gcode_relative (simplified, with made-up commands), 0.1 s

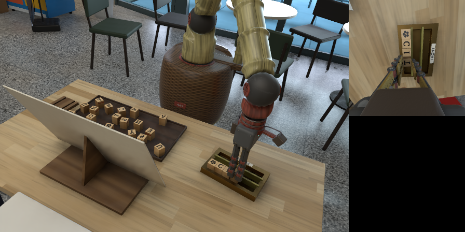R 642 375 64, 1 1 -100, -98 18 -1, 25. Base. Camera 1265 405 668, -75 -30 -59, -42 90 7

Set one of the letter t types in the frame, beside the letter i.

G91 G1 X-0.5 Y-0.6 Z-2.9 A0.0 B0.0 C0.0 S0.3
